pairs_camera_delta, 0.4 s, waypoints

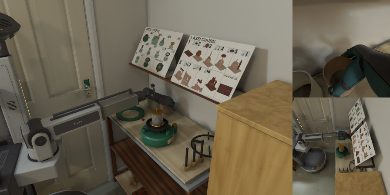R 154 41 1632, 14 39 91, 98 6 -18, 91, tips 15 -8 122, 21 99 120, 4 97 123, -12 94 119, -28 92 103. Base. Camera 845, -3 -90 -43

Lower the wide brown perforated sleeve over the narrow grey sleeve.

position x=+0 y=+0 z=+0 grip=-15 thumb thumb_x=+1 thumb_y=+23 thumb_z=+2 index index_x=-1 index_y=-9 index_z=+2 middle middle_x=+0 middle_y=-7 middle_z=+0 ring ring_x=+0 ring_y=-3 ring_z=+1 little little_x=+0 little_y=+0 little_z=+0 | base forward=-3 left=-1 turn_left=+0.0
